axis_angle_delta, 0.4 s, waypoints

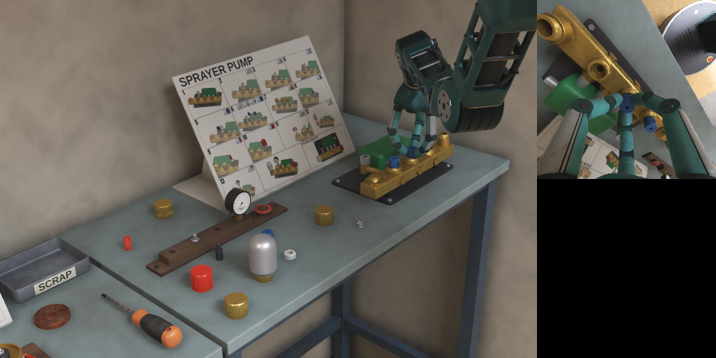R 460 -276 81, 2 5 -100, -39 92 4, 16, tips 0 -15 152, 15 9 152, -15 8 153. Base. Camera -405 896 707, 68 -59 -44, -67 -74 -3

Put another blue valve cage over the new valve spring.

position: 0.1 0.3 -0.1; rotation: -0.88 0.47 0.06 5.0; gripper: 0.2; thumb: 0.0 1.1 -0.5; index: -1.4 -0.8 -0.8; middle: 1.4 -0.8 -0.8
base: 0.0 0.0 0.0
